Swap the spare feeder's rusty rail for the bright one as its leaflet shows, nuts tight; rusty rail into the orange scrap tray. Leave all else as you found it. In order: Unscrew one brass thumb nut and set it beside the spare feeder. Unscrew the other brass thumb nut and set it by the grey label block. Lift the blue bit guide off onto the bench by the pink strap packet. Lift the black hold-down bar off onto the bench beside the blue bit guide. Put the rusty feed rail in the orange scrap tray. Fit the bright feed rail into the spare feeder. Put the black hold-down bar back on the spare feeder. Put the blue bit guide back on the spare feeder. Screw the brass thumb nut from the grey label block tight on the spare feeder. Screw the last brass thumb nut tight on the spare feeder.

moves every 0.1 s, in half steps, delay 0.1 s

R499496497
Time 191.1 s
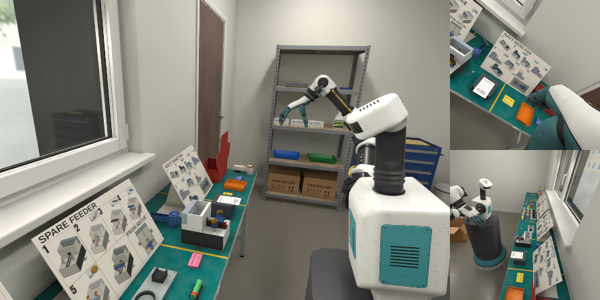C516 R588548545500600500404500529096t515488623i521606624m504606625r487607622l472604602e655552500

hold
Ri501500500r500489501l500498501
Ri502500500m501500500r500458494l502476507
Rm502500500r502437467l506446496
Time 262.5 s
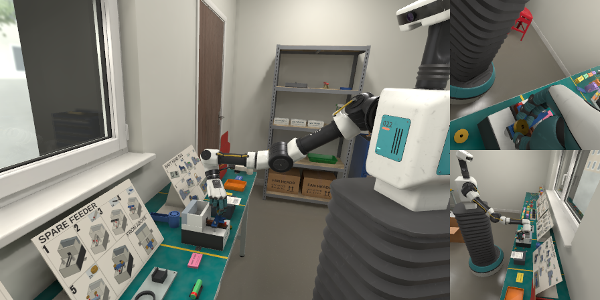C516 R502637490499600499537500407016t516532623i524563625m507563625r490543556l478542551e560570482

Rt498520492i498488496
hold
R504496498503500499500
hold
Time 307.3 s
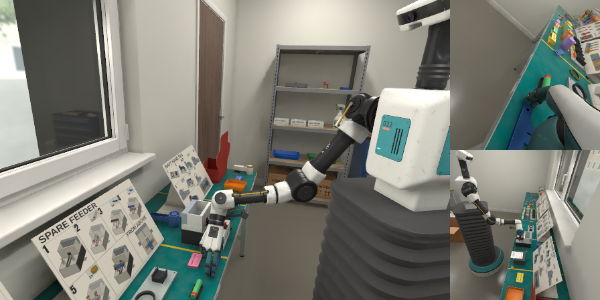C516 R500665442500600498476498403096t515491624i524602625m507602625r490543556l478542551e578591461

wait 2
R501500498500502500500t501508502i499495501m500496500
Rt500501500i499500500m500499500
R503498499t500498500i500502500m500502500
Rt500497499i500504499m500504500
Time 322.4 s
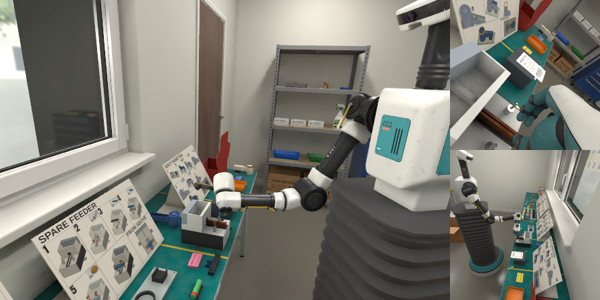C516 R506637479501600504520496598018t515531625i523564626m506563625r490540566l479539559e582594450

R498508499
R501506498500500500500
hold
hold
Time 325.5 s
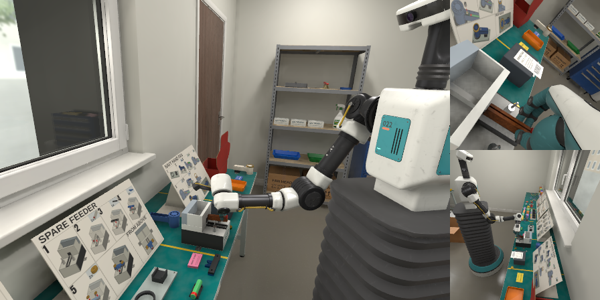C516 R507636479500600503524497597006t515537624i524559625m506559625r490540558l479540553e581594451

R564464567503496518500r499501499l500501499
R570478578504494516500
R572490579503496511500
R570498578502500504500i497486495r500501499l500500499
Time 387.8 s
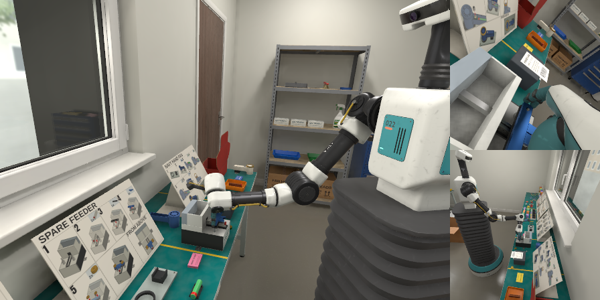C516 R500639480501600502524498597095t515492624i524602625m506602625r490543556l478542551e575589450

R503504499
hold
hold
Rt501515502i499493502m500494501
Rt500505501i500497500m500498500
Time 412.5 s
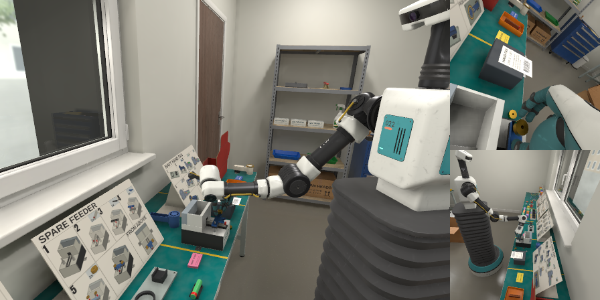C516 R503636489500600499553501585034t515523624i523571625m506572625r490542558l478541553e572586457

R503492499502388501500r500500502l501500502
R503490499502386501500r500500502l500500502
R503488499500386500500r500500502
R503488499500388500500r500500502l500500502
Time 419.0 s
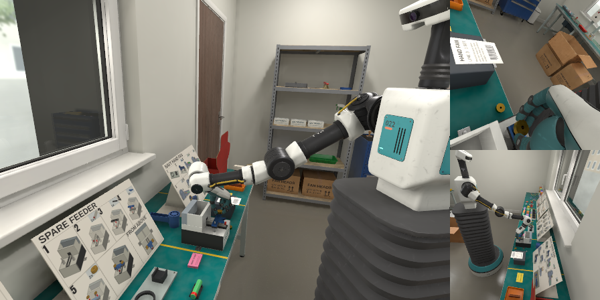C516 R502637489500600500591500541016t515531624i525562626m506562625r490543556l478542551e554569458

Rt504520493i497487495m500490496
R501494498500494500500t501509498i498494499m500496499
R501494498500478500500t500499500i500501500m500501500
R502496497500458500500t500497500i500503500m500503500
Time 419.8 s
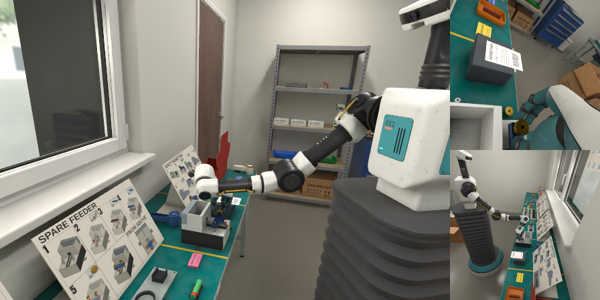C516 R502637489500600500562500578027t515526624i525568626m506568625r490543557l478541552e566582457

R504496498502388501500i499500500r500499504l500499504
R505494499502388501500i500499500
R504490500502388501500m500499500r500500502l500500502
R503488499500386500500r500500502
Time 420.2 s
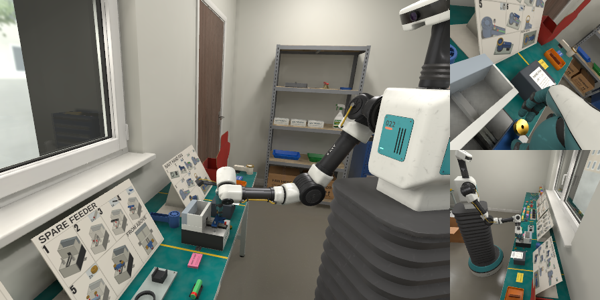C516 R503636489500600500486500599035t515522624i524572625m506572625r490541562l478540557e587595461

R503488499500388500500r500500502l501500502
R501490498500390500500r500500502
R501494498499390502500
R500496500497392501500r500499501
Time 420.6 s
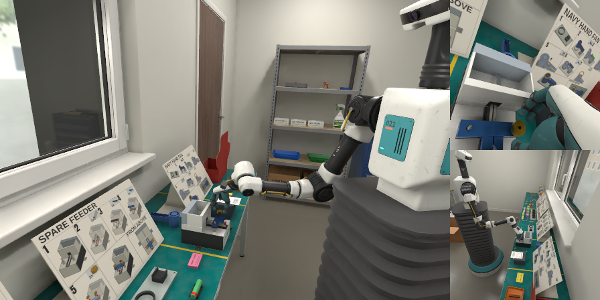C516 R503634489501600501417500556035t515522624i524572625m506571625r490541565l479539559e603597477

R500498500497398501500
R498498499497406501500
R498498499498410499500
R498498499498414499500
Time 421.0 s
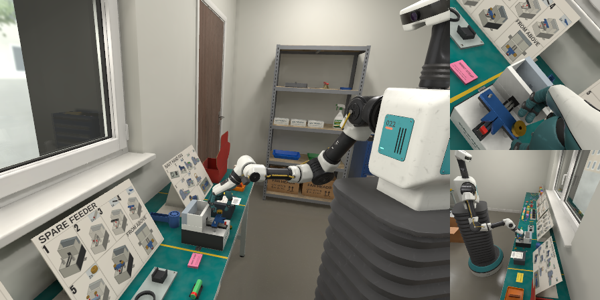C516 R503634489500600501400500492034t515522624i524572625m506570625r490540566l479539559e607587497

R499498502498418499500
R499500502498418499500
R499500502497414498500
R498502499497414498500
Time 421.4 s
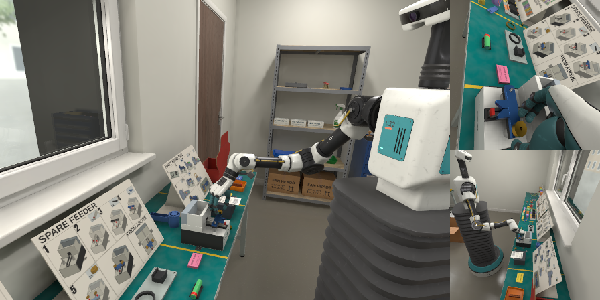C516 R503635490500600502424501435035t515522624i524572625m506571625r490540566l479539559e598580504

R498504499498410499500
R499504497501406498500
R500500496499414497500
R501496494499428497500
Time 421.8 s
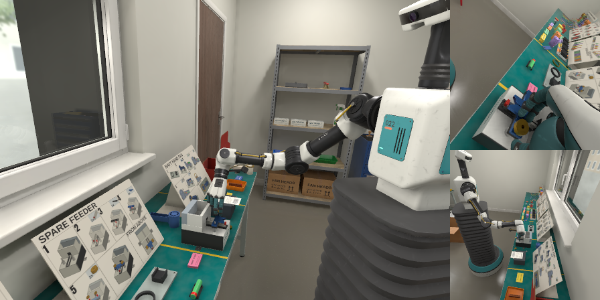C516 R503637490499600501488501401035t515522624i524572625m506571625r490540566l479539559e579577494

R502494497499440497500
R504494498501444498500
R505494496501458498500
R505494496501480498500
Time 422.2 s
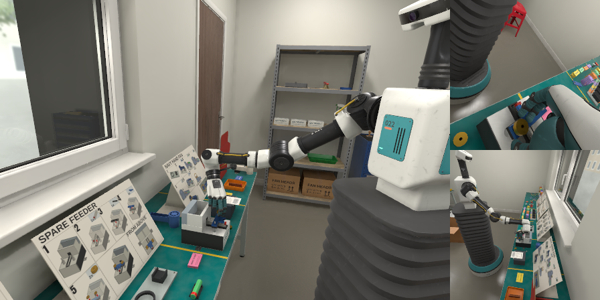C516 R502637490499600500530500405035t515522624i524572625m506571625r490540566l479539559e561568482

R507494497
hold
R505494499
hold
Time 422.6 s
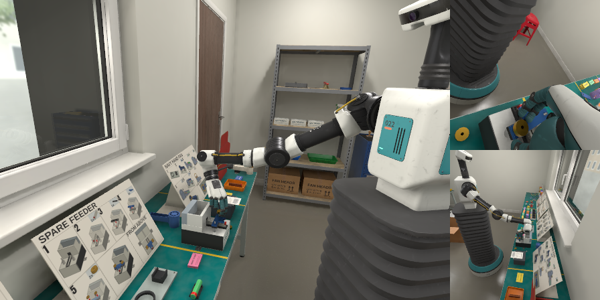C516 R502637490500600500543500410035t515522624i524572625m506571625r490540566l479539559e557565480

Ri500499500m500499500
Rt500511500i500488500m500488500
hold
Rt500510501i500494500m500495500
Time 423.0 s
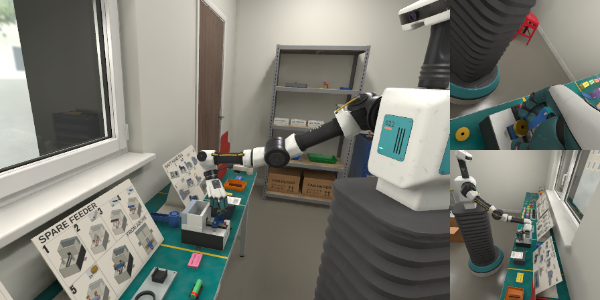C516 R502637490500600500543500410029t515525624i524568626m506568625r490540566l479539559e557565479

Rt500499500i499498499m500499499
Rt501509497i498493498m500494497r500501498l500500499
Rt502519493i498488496m499489495r500500497l500500497
Rt503523491i498487495m499488494r500500497
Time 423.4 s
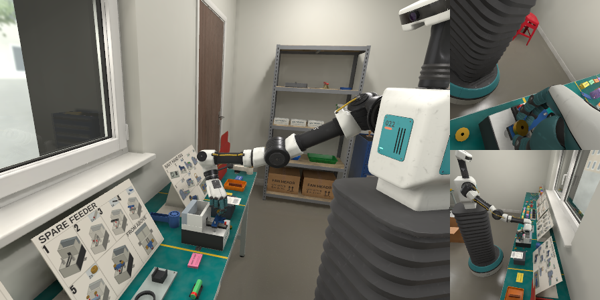C516 R502637490500600500543500410019t515530624i524563626m506563625r490540565l479540559e557565479

Rm499489495r500500497l501501498
R504494498500514500500t503523491i498486495m500487495r500500497l501501498
R504494498500536500500r500500497l501501498
R504494500502554501500t502523492r500500497l500500498
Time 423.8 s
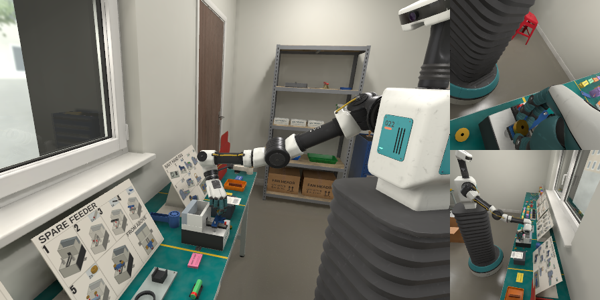C516 R502637490500600500539500408016t515531624i524562625m506562625r490540561l479540555e558566480

R506494501501570503500
R504496500499584502500i497486496r500501498l500500498
R504496500499592502500
R505496499500594500500
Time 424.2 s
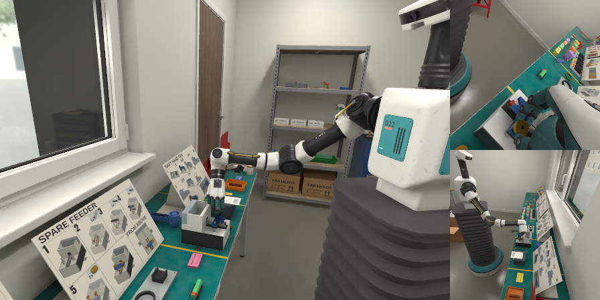C516 R502637490500600501491501400016t514531624i525562625m507562625r490540558l479541553e577577493

R505496499500594500500t504523491r500501498l500501499
R504496498499590502500
R504496498499588502500
R505496496501588503500t506524491r499502499
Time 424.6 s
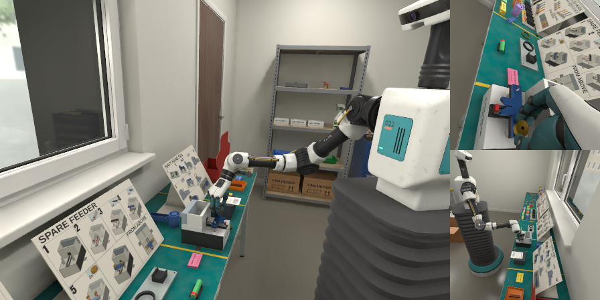C516 R503637490501600500431501428016t513531624i525561626m507562625r490542556l478541552e596581502

R505496496501586503500
R505496496502588501500
R503496495500592500500
R503496495500596500500
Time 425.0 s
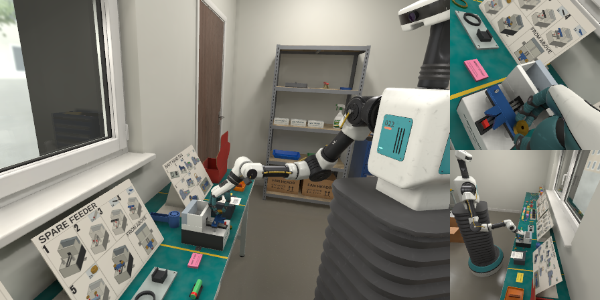C516 R503637490500600500402500483016t514531624i525561626m507562626r490543556l478542551e607587497

R502498497501602498500
R502496497501610498500m499485493
R500496496501614498500
R500496496501614498500
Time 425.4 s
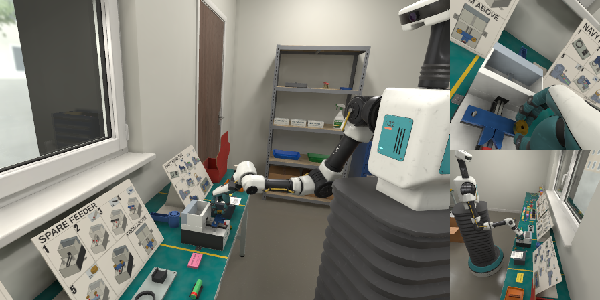C516 R503637490500600499416500554016t515531624i525562626m507562626r490543556l478542551e605596478

R500496496501612498500
R500496496501612498500
R500496496501612498500
R500496496501612498500
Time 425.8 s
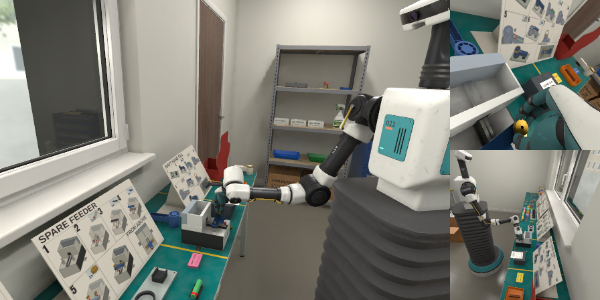C516 R503637490499600499472501596016t515531624i525562626m507562625r490543556l478542551e589595462

R499496497501612498500
R499496497501612498500
R499494497499598497500
R501494498499586497500
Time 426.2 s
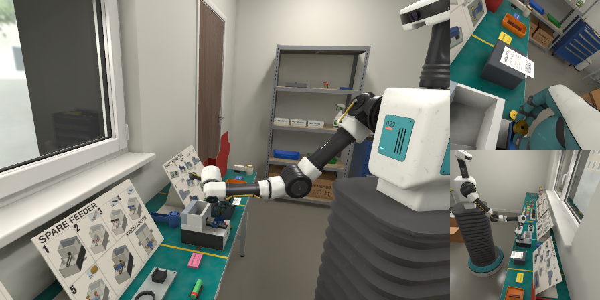C516 R503637489499600500559500581016t515531624i525562626m507562625r490543556l478542551e568583457

R501494498500574500500
R501494498500546500500
R501494498500518500500
hold
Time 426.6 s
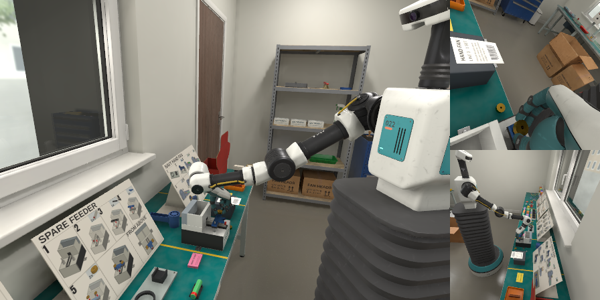C516 R503637489500600501591500541016t515531624i525562626m507562625r490543556l478542551e554569458

hold
R501494498498496499500t504518494i497489496m499490496
R501494498500492500500t501506499i499496499m499496499
R501494498500478500500t500499500i500501500m500501500
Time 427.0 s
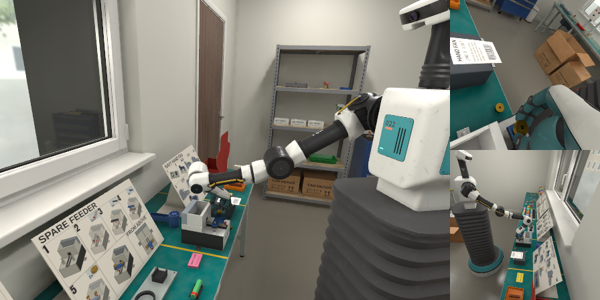C516 R503637489500600500591500540016t516531624i525562626m507562625r490543556l478542551e553568458

R501496498500458500500t500497500i500503500m501503500
R502496497500432500500t500495500i500505500m501505500
R504496498500410500500t500491500i499510499m500509499r500498504l500499502
R504498498500396500500t500495500i499507499m499508499r500499503l501498505
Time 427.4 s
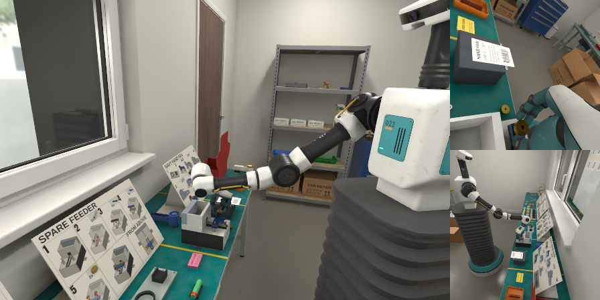C516 R502637489500600500576500565024t515527624i525566626m507566626r490543556l478542551e561577457

R507498497500388500500i499503499m499504499r500498507l500499504
R505496499500388500500m499500500r500499504
R505494499502388501500i500499500m500498500r500500504l500500502
R503490499502388501500r500500502
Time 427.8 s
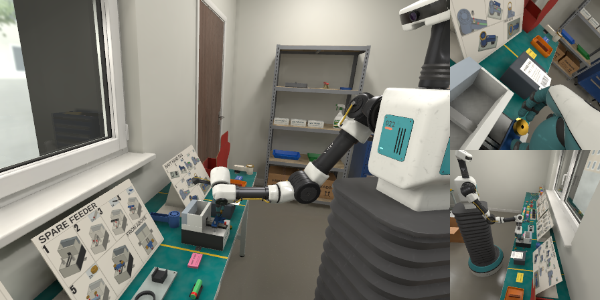C516 R503637489500600499516501599035t515522624i524572625m506573625r490541562l478540556e582593459

R503488499500388500500r500500502l501500502
R503488499500388500500r500500502
R501492498499388502500r500500502l500500501
R501494498499390502500r500499501l500499501
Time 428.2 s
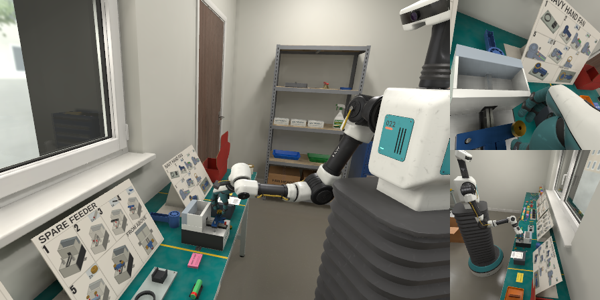C516 R503635489501600501431500572034t515522624i524571625m506571625r490541565l479540558e600597472

R501496498497392501500
R501498498498400499500
R500498500498404499500l501500501
R498498499497410501500
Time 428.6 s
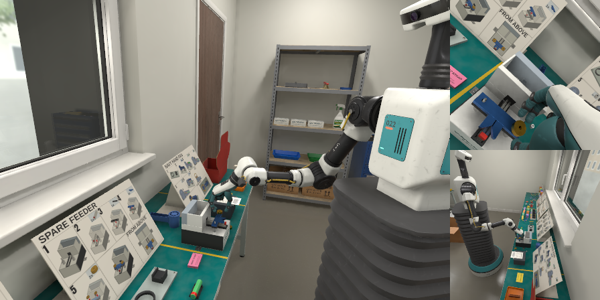C516 R503635489500600501401500510033t515522624i524571625m506570625r490540566l478539559e607590493

R497498501496414500500
R499498502497418498500
R500498500498416499500
R500502500498416499500
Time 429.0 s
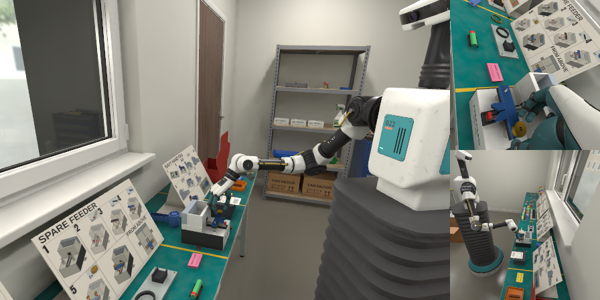C516 R503635490500600501420501441034t515522624i524571625m506571625r490540566l479539560e601581504

R498504499498414499500
R498504499499410497500
R499502497499406497500
R500500496498414499500
